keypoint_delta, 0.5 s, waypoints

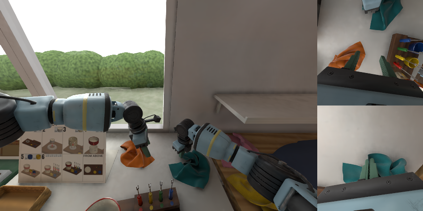R 133 551 404, 1 100 0, 83 -1 56, 2. L -51 408 336, 24 97 2, 11 -1 -99, 58. Base. Head 0 29. Camera 577, 0 48 88, 100 0 0

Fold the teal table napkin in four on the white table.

R501466501501501506498501492 L539538506501501499500501499 B500500500 E499501
